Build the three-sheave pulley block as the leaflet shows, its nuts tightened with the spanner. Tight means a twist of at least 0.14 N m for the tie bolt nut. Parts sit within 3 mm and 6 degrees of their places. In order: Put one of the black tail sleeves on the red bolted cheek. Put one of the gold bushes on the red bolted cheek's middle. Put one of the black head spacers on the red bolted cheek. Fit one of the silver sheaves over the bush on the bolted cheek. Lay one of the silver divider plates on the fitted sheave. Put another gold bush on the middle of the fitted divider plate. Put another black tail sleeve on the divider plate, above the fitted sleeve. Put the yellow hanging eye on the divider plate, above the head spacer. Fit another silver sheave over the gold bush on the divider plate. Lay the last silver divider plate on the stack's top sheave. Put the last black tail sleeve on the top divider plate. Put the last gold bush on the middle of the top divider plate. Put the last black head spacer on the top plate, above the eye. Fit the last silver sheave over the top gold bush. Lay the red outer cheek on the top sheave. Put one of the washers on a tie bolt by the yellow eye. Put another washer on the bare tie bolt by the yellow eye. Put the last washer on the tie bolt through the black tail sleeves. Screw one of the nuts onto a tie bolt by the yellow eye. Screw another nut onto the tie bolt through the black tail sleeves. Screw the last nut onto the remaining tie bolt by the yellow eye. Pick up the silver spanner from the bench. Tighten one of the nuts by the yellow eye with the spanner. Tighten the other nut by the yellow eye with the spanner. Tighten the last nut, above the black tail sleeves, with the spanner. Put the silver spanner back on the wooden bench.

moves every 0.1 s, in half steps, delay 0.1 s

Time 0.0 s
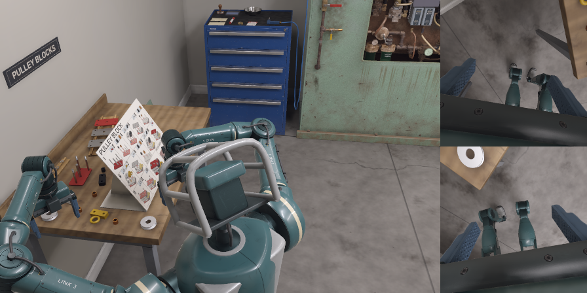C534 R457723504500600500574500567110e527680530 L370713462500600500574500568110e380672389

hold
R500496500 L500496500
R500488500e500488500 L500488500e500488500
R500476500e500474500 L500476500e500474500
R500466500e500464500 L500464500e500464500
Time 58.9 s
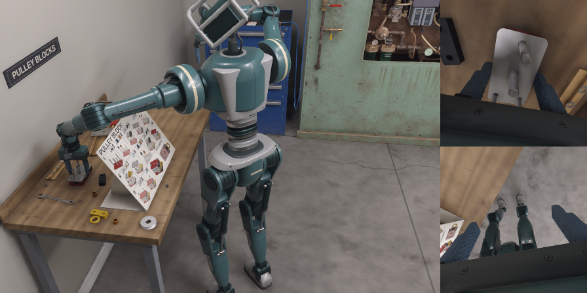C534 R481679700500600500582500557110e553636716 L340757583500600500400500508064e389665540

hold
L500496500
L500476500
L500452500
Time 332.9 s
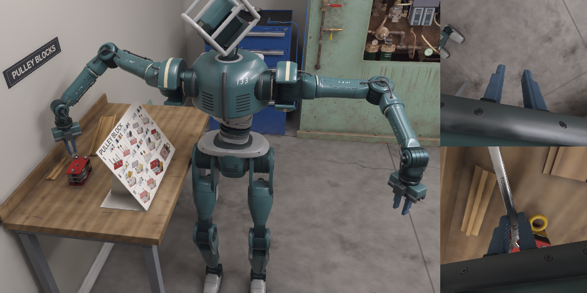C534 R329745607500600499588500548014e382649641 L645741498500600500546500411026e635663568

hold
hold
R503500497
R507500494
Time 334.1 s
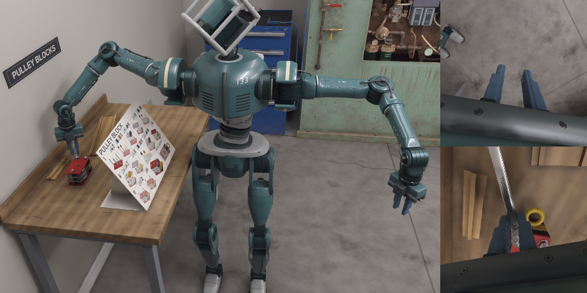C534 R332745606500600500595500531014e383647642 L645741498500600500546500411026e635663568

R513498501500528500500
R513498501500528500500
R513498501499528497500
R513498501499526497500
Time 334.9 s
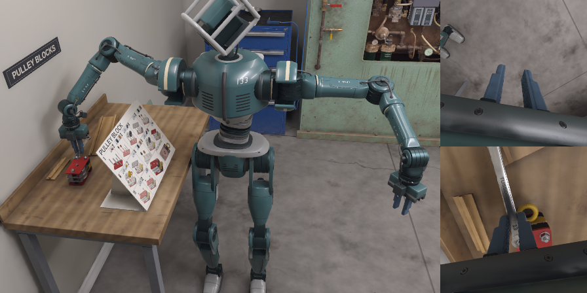C534 R337745607499600500599501490014e384643642 L645741498500600500546500411026e635663568

R512498496498528499500e503498503
R512498496500528500500e502496501
R512498496500528500500
R510498495500528500500
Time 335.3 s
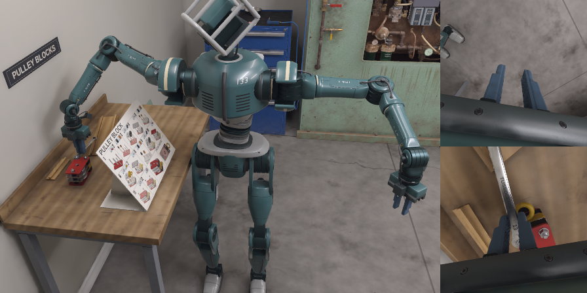C534 R339745607500600500596500472014e385642642 L645741498500600500546500411026e635663568

R511498493498530499500
R511498493498530499500
R509498493500528500500
R509498493500528500500
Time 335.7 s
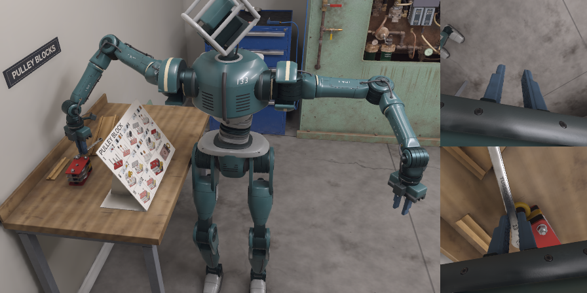C534 R341745606499600500587500450014e385640642 L645741498500600500546500411026e635663568

R507498494498522499500
R504498495498516499500
R502498494500512500500
R500500500500498500500
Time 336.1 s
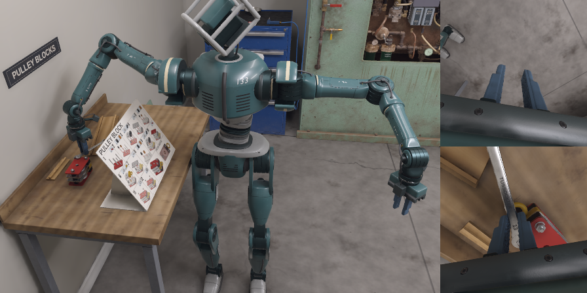C534 R343745605500600500579500439014e385639641 L645741498500600500546500411026e635663568

hold
hold
hold
hold
R501500498500506500500
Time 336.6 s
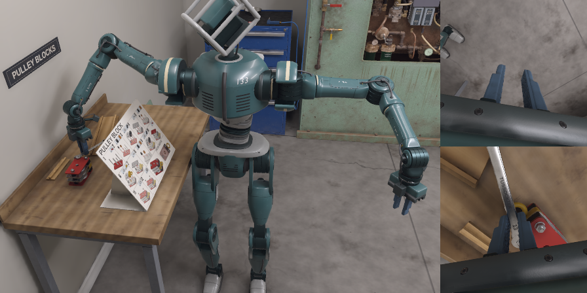C534 R343745605500600500579500438014e385639641 L645741498500600500546500411026e635663568

R503500497500514500500
R504498495500516500500
R504498495500516500500
R503498497500512500500
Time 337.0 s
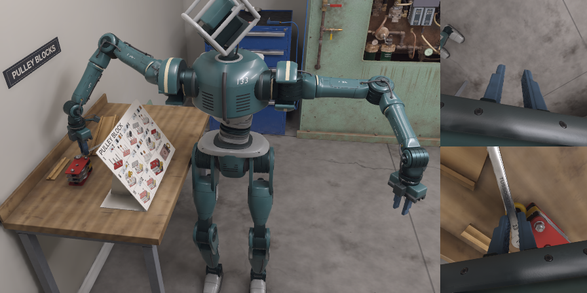C534 R343745605500600500575500433014e384639640 L645741498500600500546500411026e635663568

hold
hold
R498498499500498500500
R496496500500494500500
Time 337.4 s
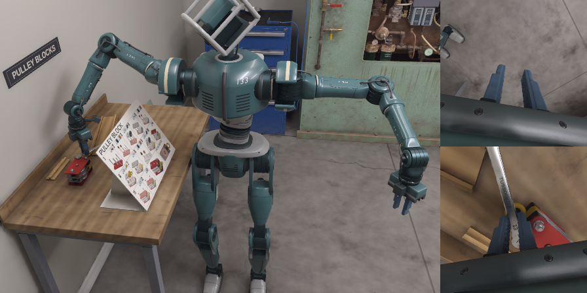C534 R344745605500600501572500430014e384638640 L645741498500600500546500411026e635663568

R496480500
R497462501499494502500
R504456506499484502500
R510462512500468500500
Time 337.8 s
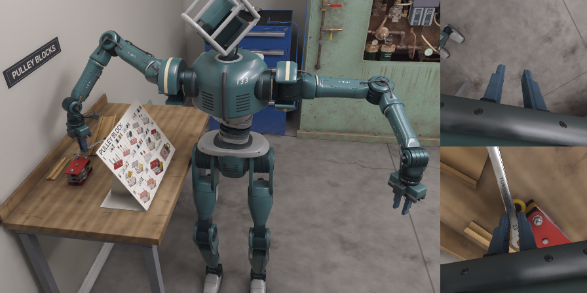C534 R343741605500600500574500433014e386636641 L645741498500600500546500411026e635663568

R514476514500454500500e524494526
R517492517501448498500e519504524
R518504520501446498500
R515512516500452500500
